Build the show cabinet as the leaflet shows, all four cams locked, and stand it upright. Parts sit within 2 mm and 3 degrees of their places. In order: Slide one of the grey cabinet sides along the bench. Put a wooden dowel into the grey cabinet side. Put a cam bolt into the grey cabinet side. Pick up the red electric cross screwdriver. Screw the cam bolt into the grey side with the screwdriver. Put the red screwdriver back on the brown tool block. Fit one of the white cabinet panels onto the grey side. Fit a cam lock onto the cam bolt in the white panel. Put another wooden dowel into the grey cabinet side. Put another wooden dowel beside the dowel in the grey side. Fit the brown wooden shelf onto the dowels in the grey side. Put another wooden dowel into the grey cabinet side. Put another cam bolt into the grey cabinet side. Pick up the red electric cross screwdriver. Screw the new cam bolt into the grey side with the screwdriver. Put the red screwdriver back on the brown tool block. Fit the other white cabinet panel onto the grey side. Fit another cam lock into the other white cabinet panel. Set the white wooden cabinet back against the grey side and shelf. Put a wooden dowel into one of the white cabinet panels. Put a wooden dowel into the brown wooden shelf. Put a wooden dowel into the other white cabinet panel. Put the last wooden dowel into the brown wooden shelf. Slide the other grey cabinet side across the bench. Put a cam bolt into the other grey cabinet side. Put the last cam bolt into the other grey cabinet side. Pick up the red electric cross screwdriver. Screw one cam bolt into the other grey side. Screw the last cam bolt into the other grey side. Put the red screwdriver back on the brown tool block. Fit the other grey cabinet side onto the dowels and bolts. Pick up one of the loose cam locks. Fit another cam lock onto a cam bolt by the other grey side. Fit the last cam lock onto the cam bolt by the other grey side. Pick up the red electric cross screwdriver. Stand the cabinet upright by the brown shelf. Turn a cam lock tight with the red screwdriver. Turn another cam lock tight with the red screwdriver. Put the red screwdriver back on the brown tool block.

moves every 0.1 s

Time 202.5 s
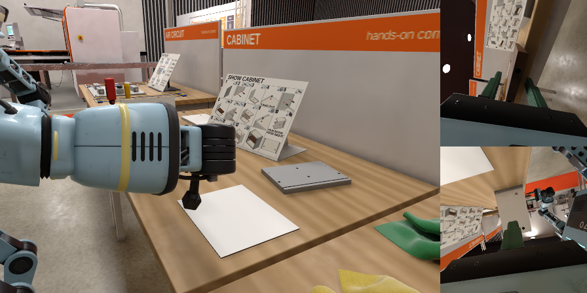C519 R473557393458535584410500456000e428520315 L384595507591500542500600499051e310549542

L512500505
L506500503
hold
L500500500501500500500
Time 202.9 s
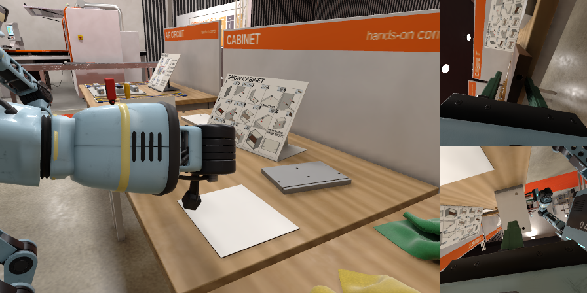C519 R473557393458535584410500456000e428520315 L388595509591501542500600499051e311549542

hold
L500501500500500500500
hold
L499500500500500500460
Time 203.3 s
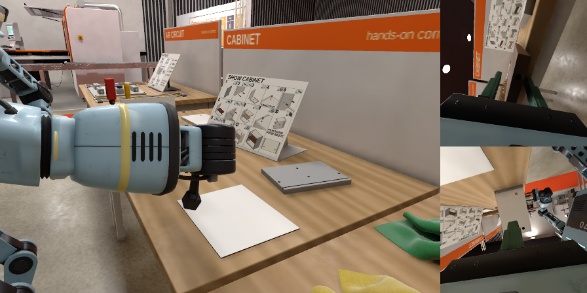C519 R473557393458535584410500456000e428520315 L388595509591500543500600500051e311549542

L499500500500500500460
L500500500500500500460
L500500500500500500471
hold
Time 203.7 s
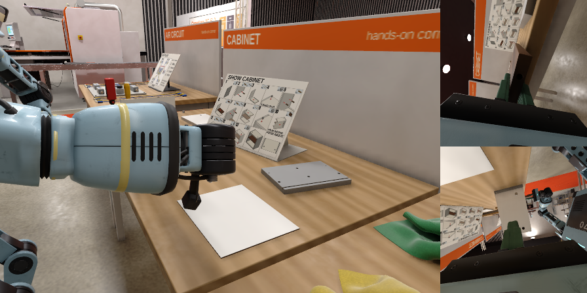C519 R473557393458535584410500456000e428520315 L388595509590500543500600500016e311549542

hold
hold
hold
L499496499
L497491498e501495504
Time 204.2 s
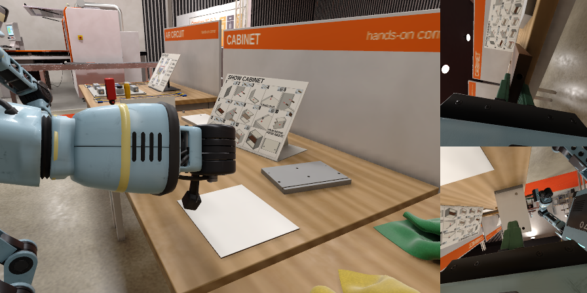C519 R473557393458535584410500456000e428520315 L387594509591501542499600499016e311549543

L496481498
L496474499499499499500
L502470505496497500500
L510469512492494501500
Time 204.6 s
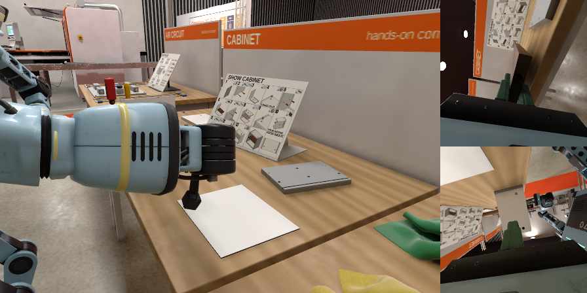C519 R473557393458535584410500456000e428520315 L387585509590504544498600496016e309545546

L521469520488490501500e507486509
L529470526484487502500e514486508
L532467527482486502500e516485508
L530465524481485502500e519486506
